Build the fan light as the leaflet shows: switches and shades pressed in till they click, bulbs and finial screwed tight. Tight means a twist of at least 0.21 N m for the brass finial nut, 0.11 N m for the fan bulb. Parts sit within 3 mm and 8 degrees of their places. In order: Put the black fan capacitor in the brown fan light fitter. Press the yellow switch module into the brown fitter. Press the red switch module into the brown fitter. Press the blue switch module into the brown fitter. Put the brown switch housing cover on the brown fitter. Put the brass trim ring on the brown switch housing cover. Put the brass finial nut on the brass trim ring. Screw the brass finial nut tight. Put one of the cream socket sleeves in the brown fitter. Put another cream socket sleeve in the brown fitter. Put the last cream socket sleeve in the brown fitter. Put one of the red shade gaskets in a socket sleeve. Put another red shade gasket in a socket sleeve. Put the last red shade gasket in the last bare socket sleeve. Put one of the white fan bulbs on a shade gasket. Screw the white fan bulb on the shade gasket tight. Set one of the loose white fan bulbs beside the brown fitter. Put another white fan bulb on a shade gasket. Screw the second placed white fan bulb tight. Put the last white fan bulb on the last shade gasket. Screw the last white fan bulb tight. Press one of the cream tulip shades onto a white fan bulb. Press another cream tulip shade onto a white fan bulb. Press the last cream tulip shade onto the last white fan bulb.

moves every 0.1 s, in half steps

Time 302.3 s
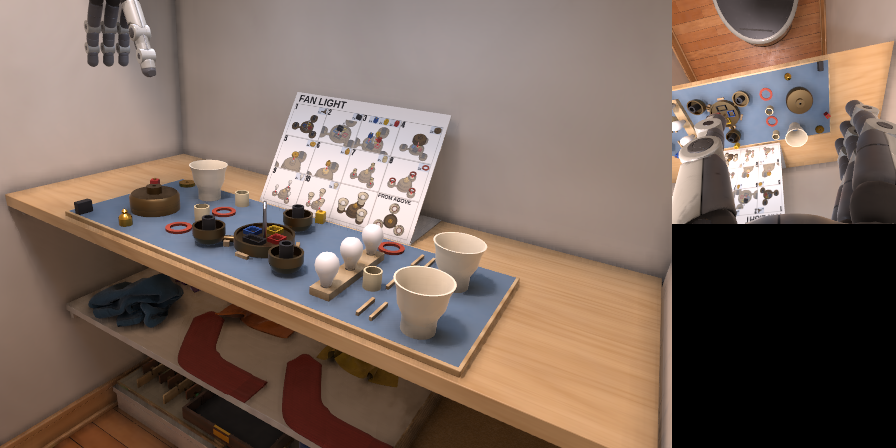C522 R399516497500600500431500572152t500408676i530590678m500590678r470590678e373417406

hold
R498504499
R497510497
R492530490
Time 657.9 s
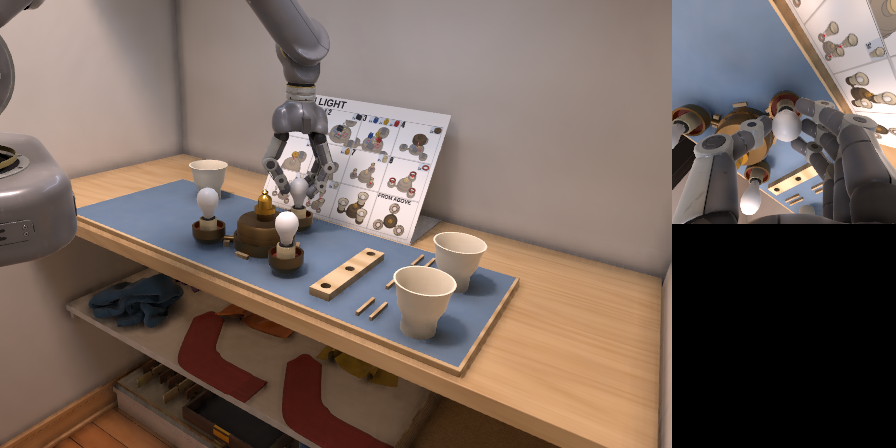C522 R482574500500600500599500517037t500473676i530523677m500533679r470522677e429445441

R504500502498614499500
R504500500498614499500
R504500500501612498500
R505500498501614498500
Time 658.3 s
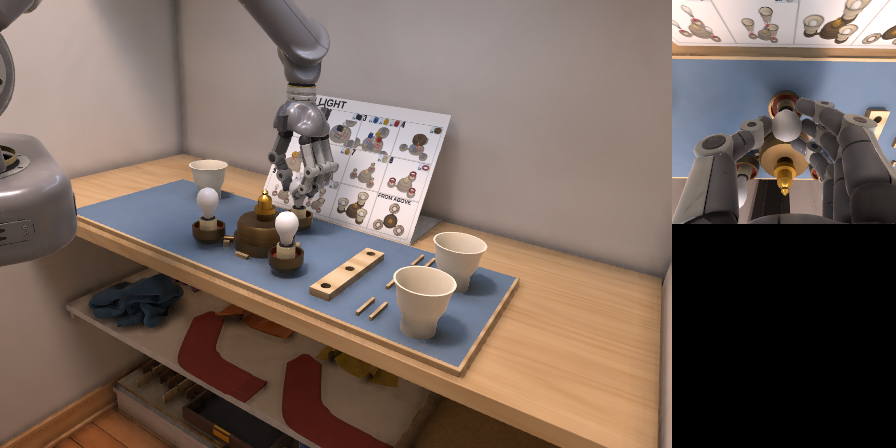C522 R482574501500600500582500443037t500473676i530523677m500533679r470522677e422448447

R505500498500614500500
R503500497498612499500
R503500497498614499500
R504500495500614500500
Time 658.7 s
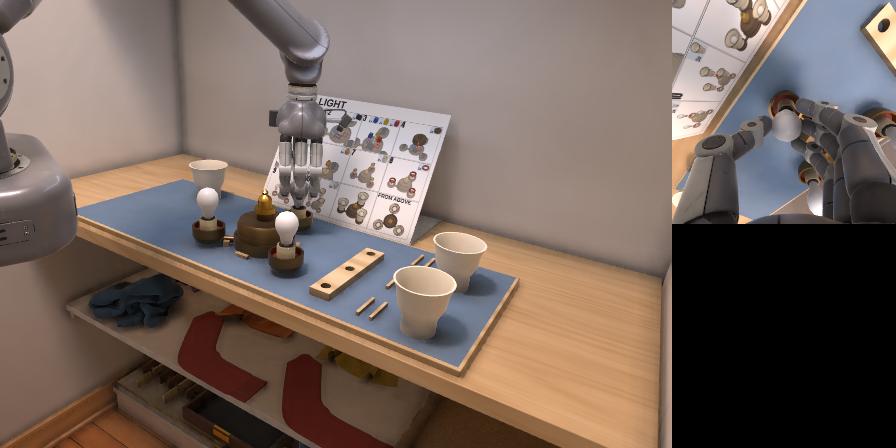C522 R482574501500600500508500400037t500472676i530523677m500533679r470522677e414452453

R504500495500612500500
R502500496498578499500
R500500496498532499500
hold
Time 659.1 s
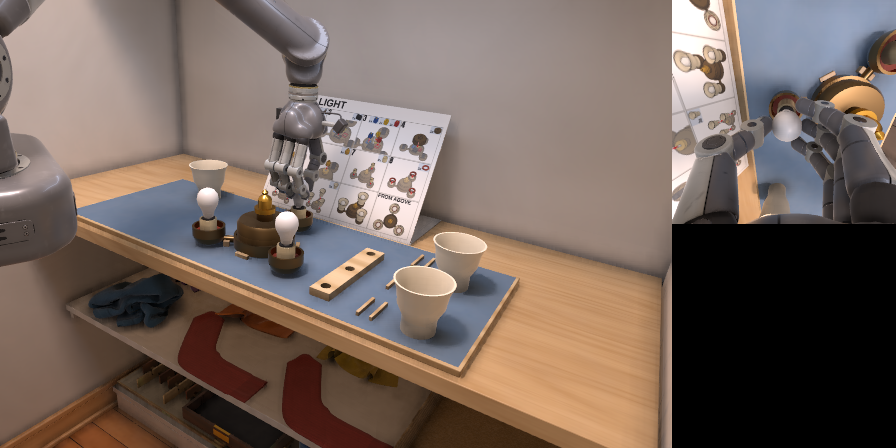C522 R483574501500600500443500418037t500473676i530523677m500533679r470522677e409457457

hold
R499500497500496500500t500506498m500494499
R499500497499492502500t500501500m500498500
R500500496499480502500t500499500i500501500m500501500r500501500
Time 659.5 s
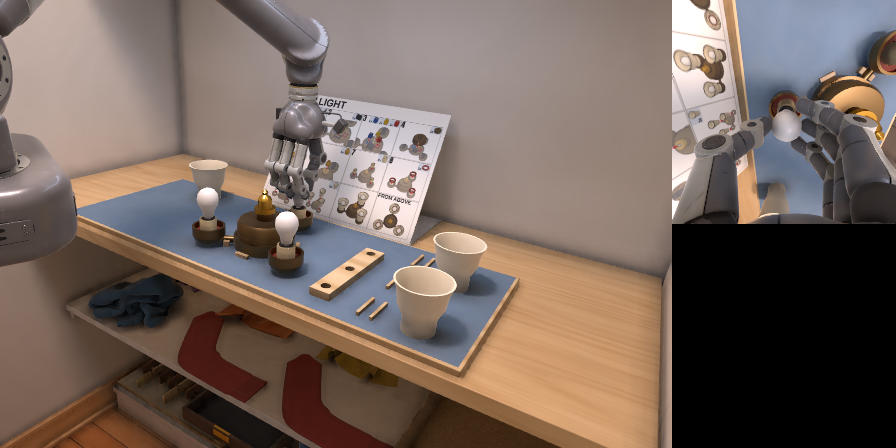C522 R483574501500600500444500417037t500472676i530523677m500533679r470522677e409457457

R498500495500460500500t500498500i500503500m500502500r500503500
R497500497500432500500t500497500i500504500m500504500r500504500
R497500497500406500500t500494499i500506500m500506499r500508500
R498500499500396500500t500493499i500507500m500503499r500509500
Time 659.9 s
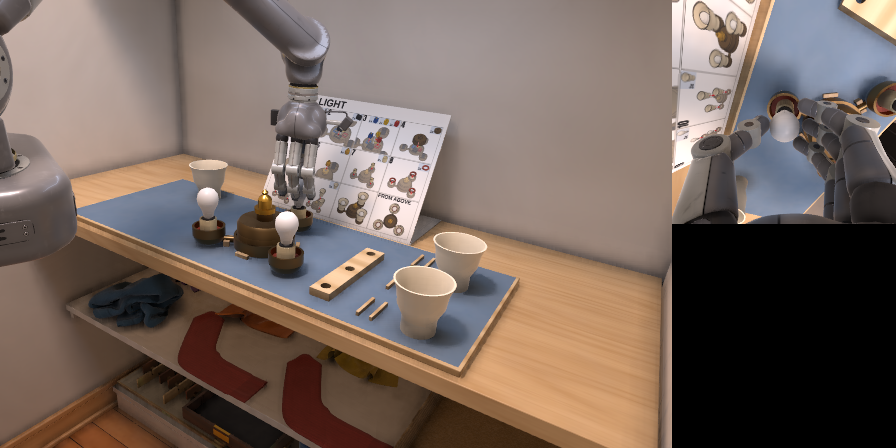C522 R483574500500600500491500400046t500467676i530527677m500537679r470526677e413453453

R498498499500394500500t500494499i500506501m500499499r500507501
R498498499500396500500t500497500i500504501m500496500r500504501
R500500500500396500500t500500501
R500500500500396500500t500501500r500501500
